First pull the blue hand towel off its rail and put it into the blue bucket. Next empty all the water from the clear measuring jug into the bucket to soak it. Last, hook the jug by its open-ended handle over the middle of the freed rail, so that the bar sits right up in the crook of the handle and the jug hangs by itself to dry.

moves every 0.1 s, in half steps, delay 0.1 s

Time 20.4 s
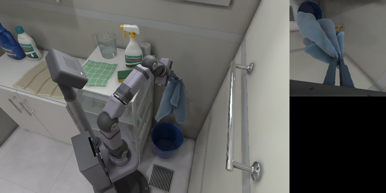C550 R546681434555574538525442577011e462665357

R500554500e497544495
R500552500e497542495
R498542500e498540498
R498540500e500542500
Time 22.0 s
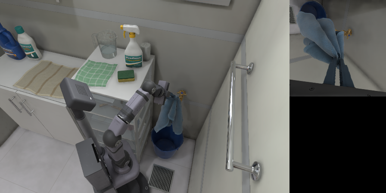C550 R546720434555574538525442577011e462702357

R500542500e500542500
R500540500e500542500
R500542500e500542500
R500544500e500542500
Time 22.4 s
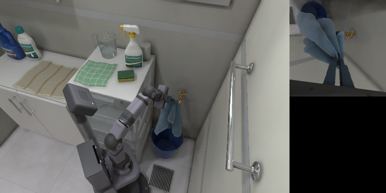C550 R546729434555574538525442577011e462711357

R500542500e500542500
R498542500e500542500
R498542500e500544500
R500538500e502544502
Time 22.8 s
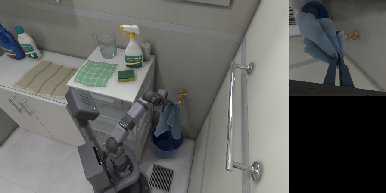C550 R546738434555574538525442577011e462720357

R500532500e503544505
R500524500e504532503
R500514500e502518500
hold
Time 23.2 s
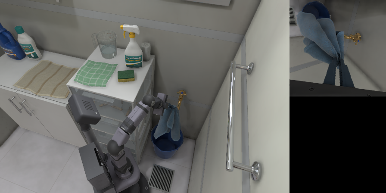C550 R546745434555574538525442577011e463729357

hold
hold
hold
hold
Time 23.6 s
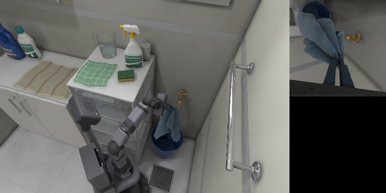C550 R546746434555574538525442577011e463730357

hold
R503506507504502501500
R506514515508504503500
R510526528511508508500
R514536539517514511500
R517548551522518513500
